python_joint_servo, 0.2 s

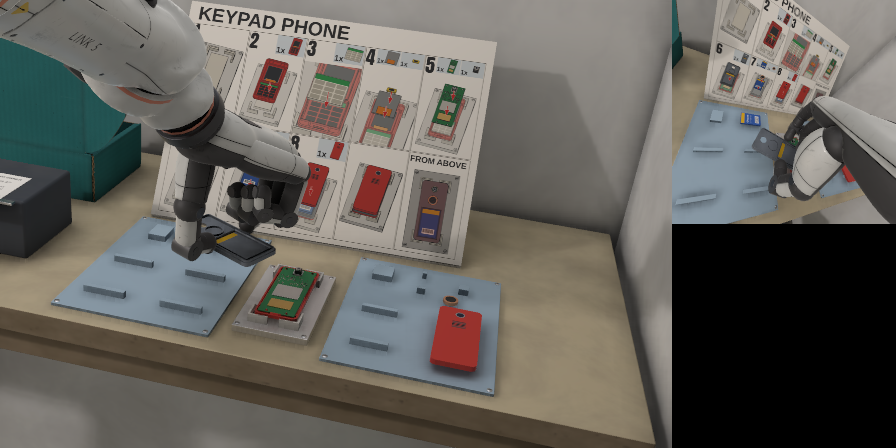R joints -1 -10 123 -42 36 47, 586 -33 69, 12 4 -99, 86 -51 8, 24, tips 23 34 155, 24 96 157, 9 63 94, -14 59 84, -31 58 76. Torso joints 321. Base. Camera -205 -249 486, 90 11 -42, 17 -98 10
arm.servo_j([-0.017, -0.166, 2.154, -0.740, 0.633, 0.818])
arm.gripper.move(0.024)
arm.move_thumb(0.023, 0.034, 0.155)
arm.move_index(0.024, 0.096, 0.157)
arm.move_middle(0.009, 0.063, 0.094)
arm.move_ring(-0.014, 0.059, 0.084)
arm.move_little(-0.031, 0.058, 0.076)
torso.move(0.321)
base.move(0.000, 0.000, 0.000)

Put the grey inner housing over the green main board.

arm.servo_j([-0.083, -0.106, 2.090, -0.990, 0.884, 1.155])
arm.gripper.move(0.009)
arm.move_thumb(0.023, 0.038, 0.154)
arm.move_index(0.025, 0.092, 0.155)
arm.move_ring(-0.015, 0.059, 0.084)
arm.move_little(-0.030, 0.058, 0.076)
